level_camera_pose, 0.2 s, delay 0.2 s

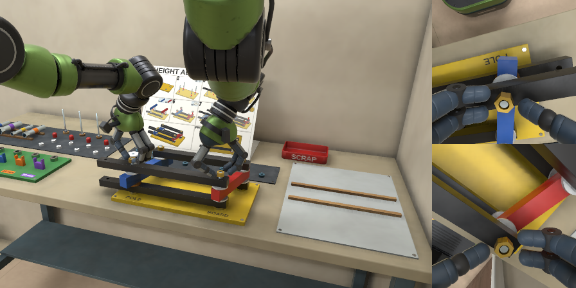R 19 397 779, 7 100 2, 89 -8 44, 27, tips 0 -23 129, 12 22 131, -12 22 131. L -210 398 849, 6 100 -5, -80 8 59, 27, tips 0 23 130, 12 -22 131, -12 -22 131. Base. Camera 496, 1 38 93, 100 -2 0
R505599445507600502589492544027t500500500i500500500m500500500 L448599462506600495420508559027t500500500i500500500m500500500 B500500500

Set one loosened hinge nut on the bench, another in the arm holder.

R505599445507600500600493499019t500505500i500496500m500496500 L447600462502600493465507593019t500495500i500505500m500504500
